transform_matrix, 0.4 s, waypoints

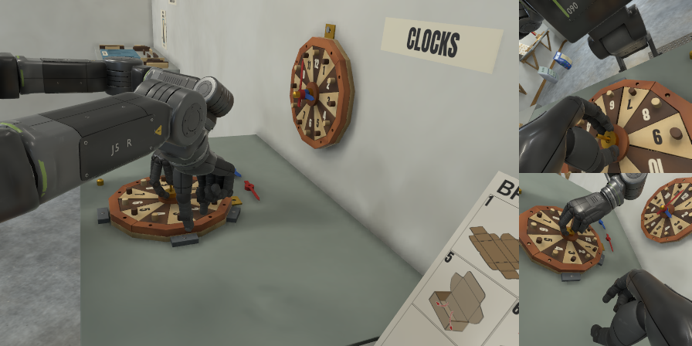R 414 -258 125, 0 0 -100, 64 77 0, 23, tips 15 20 125, 15 73 125, 7 43 74, -10 40 66, -21 39 60. L 419 0 51, 0 0 -100, 92 38 0, 21, tips 18 -29 124, 24 -64 125, 7 -65 126, -10 -43 56, -22 -41 51. Base. Camera 273 -843 455, 36 85 -39, 93 -37 5
right matrix: -0.770 0.638 0.000 0.414 0.638 0.770 -0.002 -0.258 -0.001 -0.001 -1.000 0.125; gripper: 0.023; thumb: 0.015 0.020 0.125; index: 0.015 0.073 0.125; middle: 0.007 0.043 0.074; ring: -0.010 0.040 0.066; little: -0.021 0.039 0.060
left matrix: -0.384 0.923 0.003 0.419 0.923 0.384 -0.005 0.000 -0.006 0.001 -1.000 0.051; gripper: 0.021; thumb: 0.018 -0.029 0.124; index: 0.024 -0.064 0.125; middle: 0.007 -0.065 0.126; ring: -0.010 -0.043 0.056; little: -0.022 -0.041 0.051
base: 0.000 0.000 0.000

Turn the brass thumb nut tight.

right matrix: -0.770 0.638 0.000 0.414 0.638 0.770 -0.001 -0.259 -0.001 -0.001 -1.000 0.124; thumb: 0.015 0.021 0.124; index: 0.015 0.074 0.125; middle: 0.007 0.044 0.073; ring: -0.010 0.040 0.065
left matrix: -0.405 0.914 -0.002 0.420 0.914 0.405 0.005 -0.001 0.005 0.000 -1.000 0.053; gripper: 0.026; thumb: 0.017 -0.025 0.124; index: 0.024 -0.067 0.125; middle: 0.007 -0.068 0.126; ring: -0.011 -0.043 0.056
